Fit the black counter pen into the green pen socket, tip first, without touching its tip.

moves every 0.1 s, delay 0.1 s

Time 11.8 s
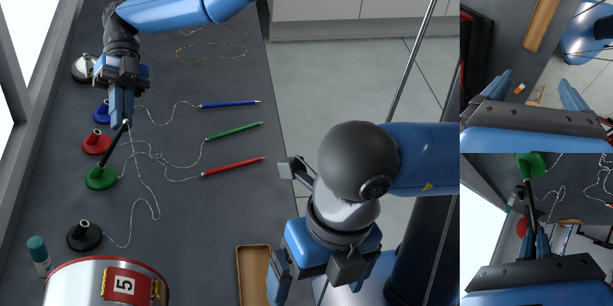C543 R449661437507543410582549530009e509597464 L524648343493600504595506532094e603603367

R497504499
R497504500
R498504500
R498505500
R498503500
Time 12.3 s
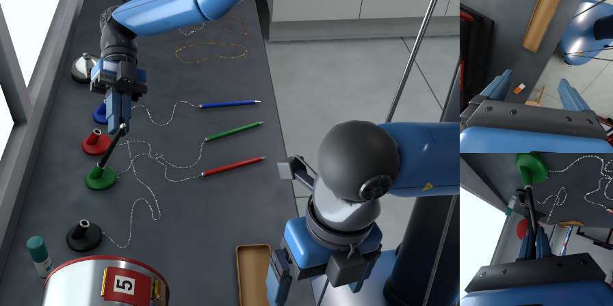C543 R447663437507543410582549529009e505594465 L524648343493600504595506532094e603603367

R499501500
hold
hold
hold
hold
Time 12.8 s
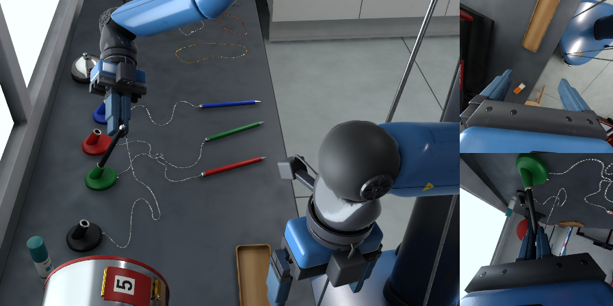C543 R447663437507543410582549530009e504594465 L524648343493600504595506532094e603603367

hold
hold
R500500500500500500519
hold
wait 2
R500500500
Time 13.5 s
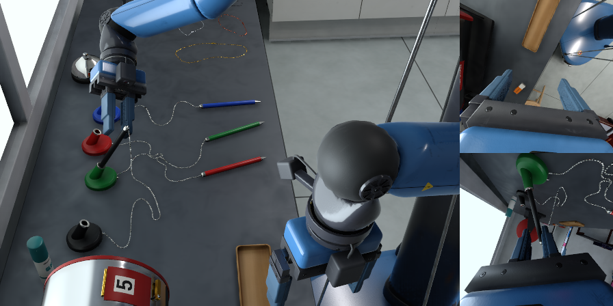C543 R447664437507543410582549530028e504594465 L524648343493600504595506532094e603603367

hold
R500498502500500500512
R499493509
R499487517
R498479527
